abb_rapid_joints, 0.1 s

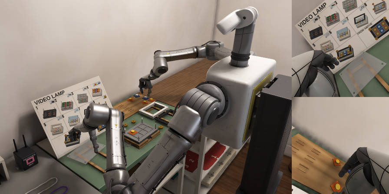R joints 64 60 -67 92 -128 60 -121, 693 -247 108, 0 1 -100, 100 -8 0, 22, tips 14 24 134, 16 78 135, 6 47 80, -11 43 71. L joints 10 44 -11 132 30 -91 37, 542 349 123, 0 0 -100, -100 0 0, 104, tips 8 20 127, 25 -123 129, 7 -122 130, -12 -123 125. Torso joints 796. Base. Camera -246 914 830, 56 -70 -45, -78 -63 1
T_ROB_R: MoveAbsJ [64.3,60.0,-67.3,91.9,-127.5,60.2,-120.8], vmax, fine, tool0;
T_ROB_R: g_MoveTo 22.2;
T_ROB_R: Set_thumb [14.2,24.0,134.0];
T_ROB_R: Set_index [16.1,77.8,135.2];
T_ROB_R: Set_middle [6.4,47.0,79.8];
T_ROB_R: Set_ring [-10.8,43.3,71.1];
T_ROB_L: MoveAbsJ [10.4,44.4,-10.9,131.5,30.5,-90.6,36.8], vmax, fine, tool0;
T_ROB_L: g_MoveTo 103.7;
T_ROB_L: Set_thumb [7.7,20.2,126.8];
T_ROB_L: Set_index [25.3,-122.9,128.6];
T_ROB_L: Set_middle [6.8,-122.4,129.8];
T_ROB_L: Set_ring [-11.6,-123.5,125.2];
Set_torso [796.4];
Set_base [0.0,0.0,0.0];

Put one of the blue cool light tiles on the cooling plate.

T_ROB_R: MoveAbsJ [62.7,61.5,-67.5,82.5,-122.7,53.4,-130.1], vmax, fine, tool0;
T_ROB_R: g_MoveTo 22.1;
T_ROB_R: Set_thumb [14.6,23.8,134.1];
T_ROB_R: Set_index [16.3,78.0,135.3];
T_ROB_R: Set_middle [6.2,47.1,80.1];
T_ROB_R: Set_ring [-10.9,43.6,70.8];
T_ROB_L: MoveAbsJ [10.4,44.4,-10.9,131.5,30.5,-90.7,36.8], vmax, fine, tool0;
T_ROB_L: Set_thumb [7.2,20.3,126.7];
T_ROB_L: Set_index [25.3,-123.9,128.8];
T_ROB_L: Set_middle [6.8,-122.0,129.9];
T_ROB_L: Set_ring [-11.5,-124.3,124.8];
Set_base [0.2,0.0,0.0];
